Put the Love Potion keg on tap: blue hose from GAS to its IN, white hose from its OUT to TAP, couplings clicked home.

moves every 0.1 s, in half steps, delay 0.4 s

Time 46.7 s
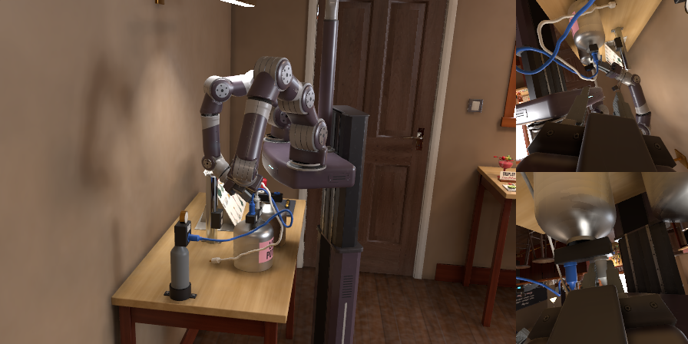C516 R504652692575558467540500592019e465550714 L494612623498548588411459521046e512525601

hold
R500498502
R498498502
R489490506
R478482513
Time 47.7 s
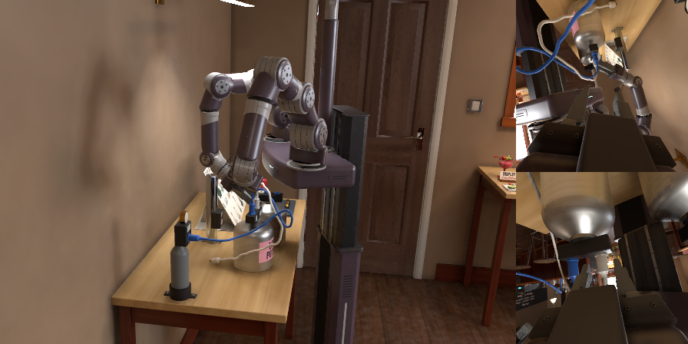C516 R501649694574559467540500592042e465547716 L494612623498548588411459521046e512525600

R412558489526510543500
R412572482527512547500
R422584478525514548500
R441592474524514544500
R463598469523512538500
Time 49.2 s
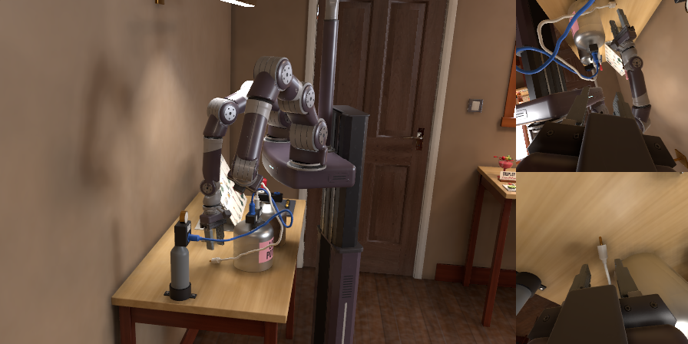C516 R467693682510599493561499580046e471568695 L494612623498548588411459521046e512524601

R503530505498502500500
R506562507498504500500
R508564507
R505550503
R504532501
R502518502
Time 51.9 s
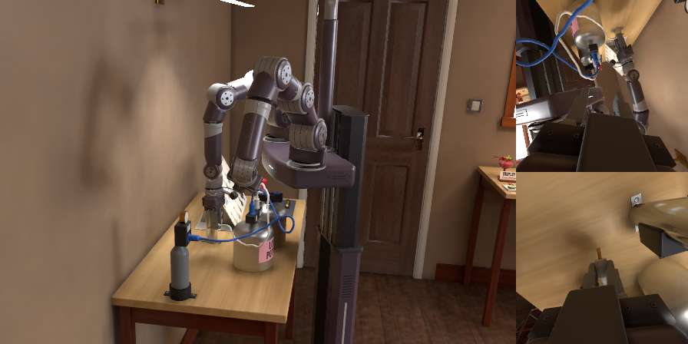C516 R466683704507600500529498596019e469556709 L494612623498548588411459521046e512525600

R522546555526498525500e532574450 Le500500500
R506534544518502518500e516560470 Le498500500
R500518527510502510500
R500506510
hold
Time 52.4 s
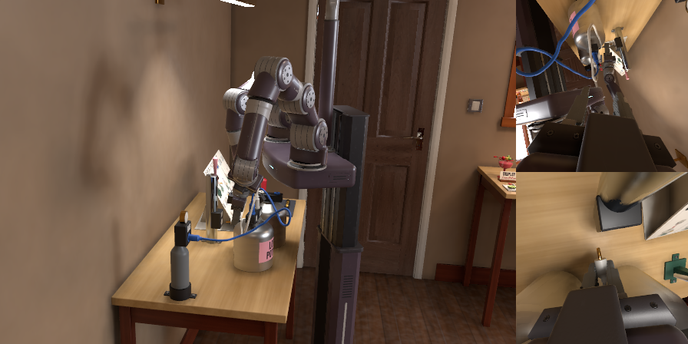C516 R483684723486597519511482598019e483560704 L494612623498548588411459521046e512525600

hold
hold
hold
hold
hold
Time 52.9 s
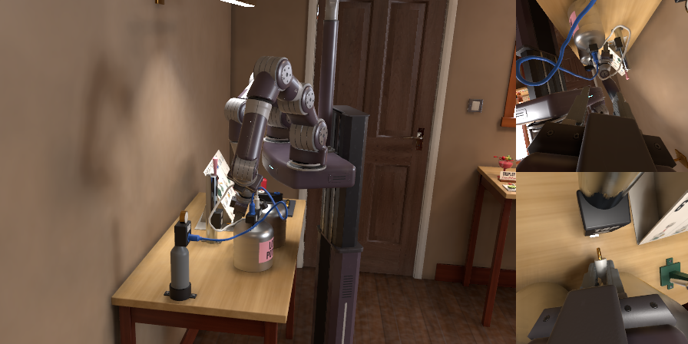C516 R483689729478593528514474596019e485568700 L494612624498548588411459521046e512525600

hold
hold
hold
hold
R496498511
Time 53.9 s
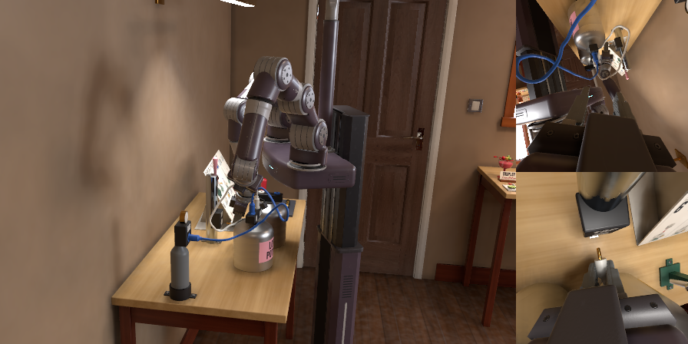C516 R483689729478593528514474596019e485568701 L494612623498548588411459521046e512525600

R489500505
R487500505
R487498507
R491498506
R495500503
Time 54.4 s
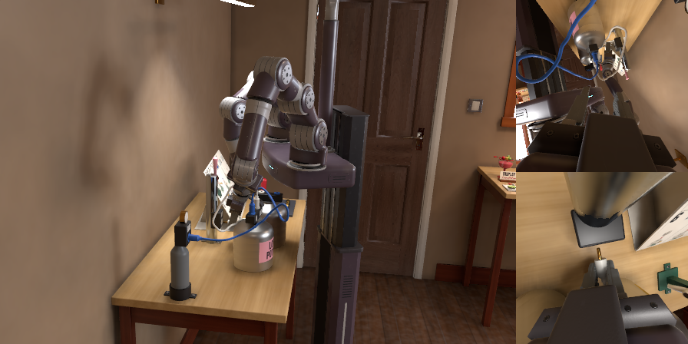C516 R480689731478593528514474596019e480568705 L494612623498548588411459521046e512525600

hold
hold
R493500506
R487498505
R481500506500502502500
R475500508
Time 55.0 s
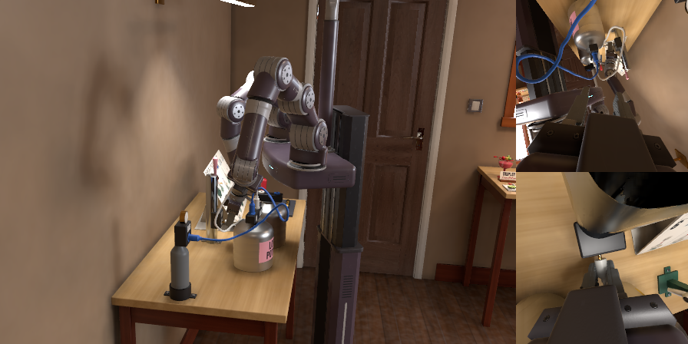C516 R477689732478593528514474596019e478567707 L494612623498548588411459521046e512525600

R475500508
R473500508
R469500509
R465500510
hold
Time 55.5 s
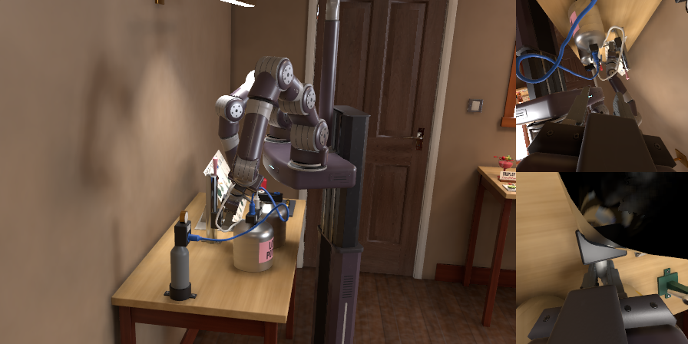C516 R475689732479594528513475596019e475567709 L494612623498548588411459521046e512525600

hold
hold
hold
R469500509
R465500510
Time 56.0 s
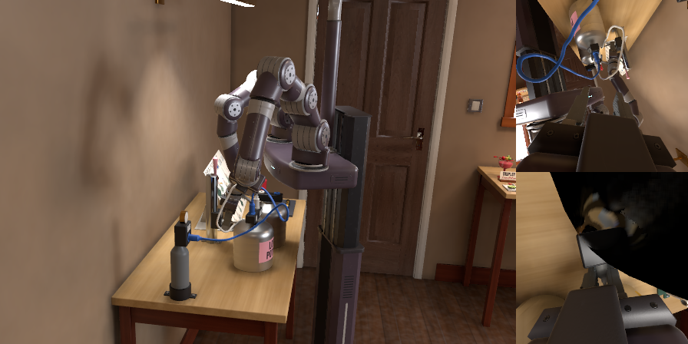C516 R474689732481594527513475596019e473567711 L495612623498548588412458521046e512524601

hold
hold
hold
R487500507
R503500503
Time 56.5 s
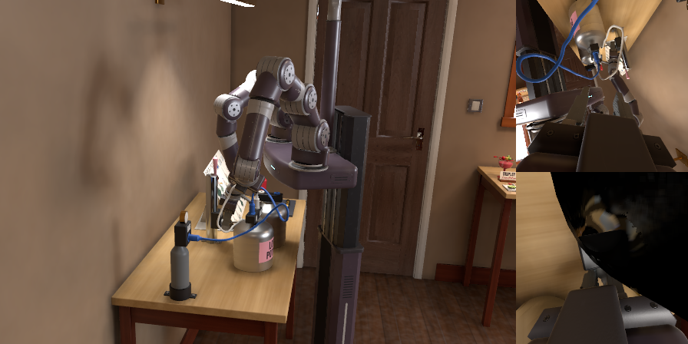C516 R473689732481594527513475596019e473567711 L495612623498548588412458521046e512524601

R507500503
hold
R507498505
hold
R507498505500500500523
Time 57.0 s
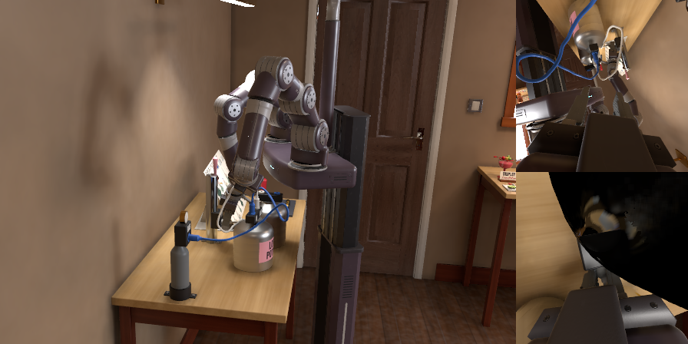C516 R473689732479594527514475596019e475567710 L494612624498548588411459521046e511524601

R505500503
R502496502
R505482497
R510464492
R518440488
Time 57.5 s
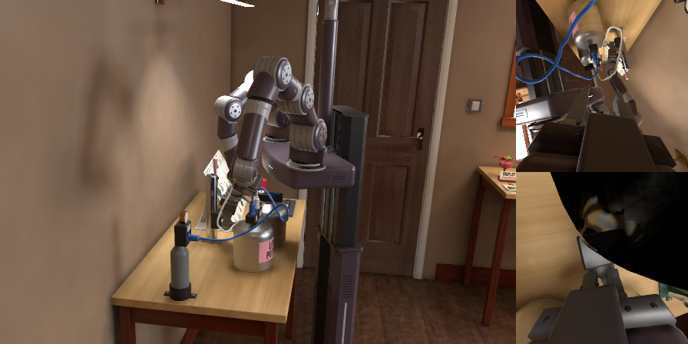C516 R473689732478593528514475596019e476567709 L494612623498548588411459521046e512525600

R524422489502500500500
R530438514505514495500
R529444541506530490528
R529450569505548487500
R531454587503562487500
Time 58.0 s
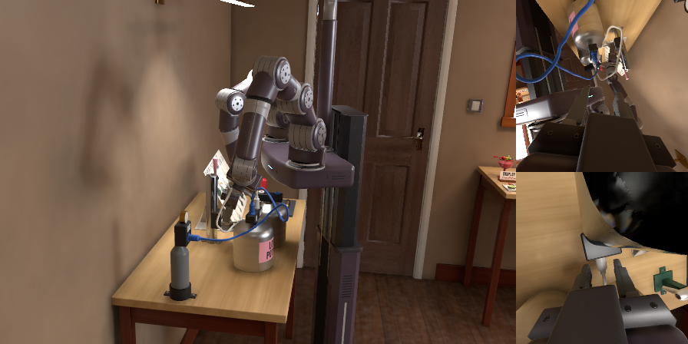C516 R474683731478594528514475596042e478560707 L493612624499548588411459521046e512524600

R535456595502568489500
R535454597502568491500
R530444598501560494500
R521436598500554498500
R504428591497548503500
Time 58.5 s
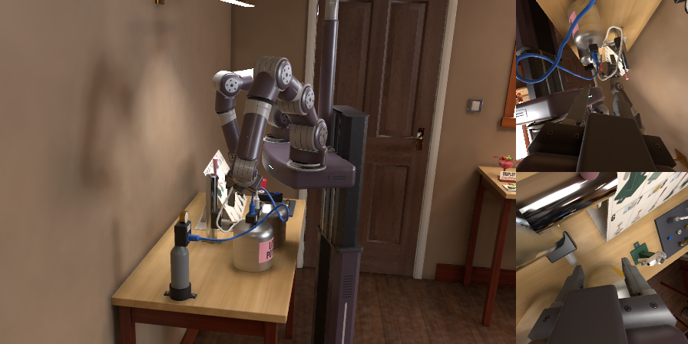C516 R483666745500594535547469583070e473545717 L494612624498548588411459521046e512525600

R485424579495544507500
R462426561493546516500e553418566
R446434545493548522500
R447450530495536522500e543454517
R461468519497522515500
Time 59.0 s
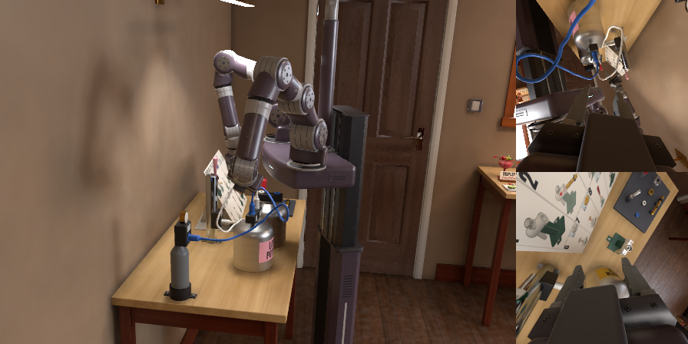C516 R488652767518594527579470553070e470528753 L494612624498548588411459521046e512525600

R477482509
R493492504
R500498502500502500500
hold
hold
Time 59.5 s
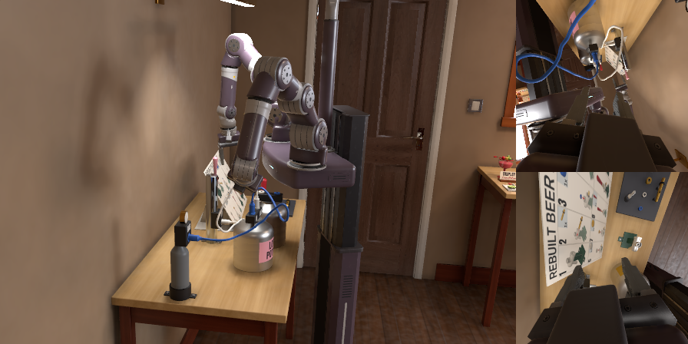C516 R476637777510598516596486524070e482512763 L494612624498548588411459521046e512525600

hold
hold
hold
R504498501
hold
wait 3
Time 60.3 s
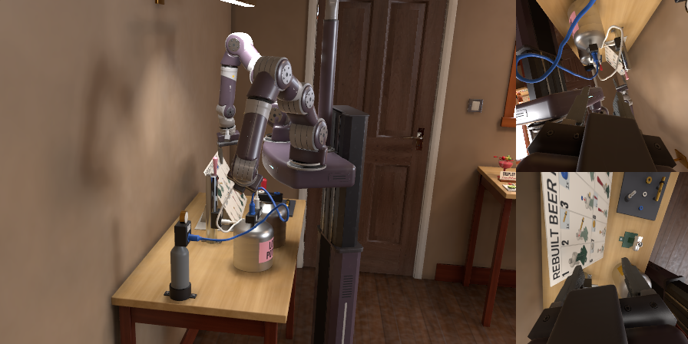C516 R475636778510598516597487522070e482512763 L494612624498548588411459521046e512525600

hold
hold
hold
hold
hold
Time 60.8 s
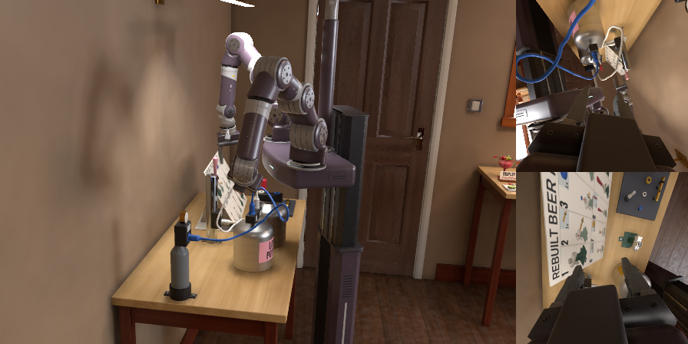C516 R475636778510598516597487522070e482511763 L494612624498548588411459521046e512525600

hold
hold
hold
hold
hold
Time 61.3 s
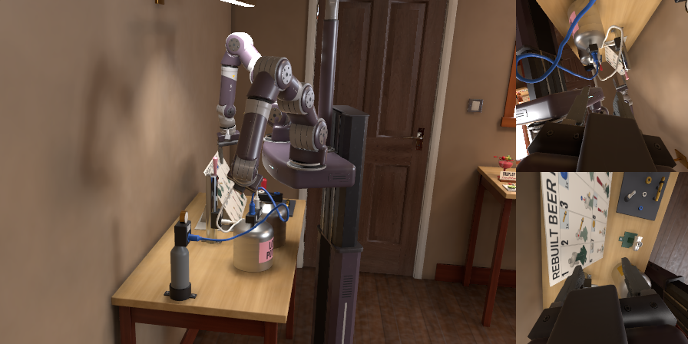C516 R475636778510598516597487522070e482511763 L494612624498548588411459521046e512525600

done
